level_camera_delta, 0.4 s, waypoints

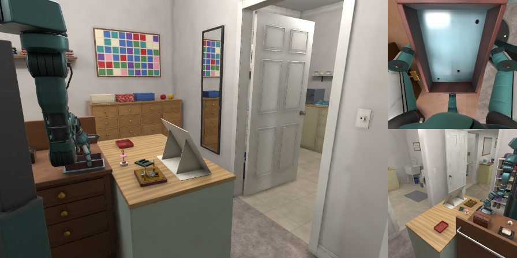R -597 443 1140, 0 100 0, -10 0 -100, 141, tips 0 -82 153, 68 39 153, -66 38 154. Base. Camera 545, 0 23 97, 100 -1 0

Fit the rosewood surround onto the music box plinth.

R500491501500500500485t500512503i484489504m513493503 B500500500
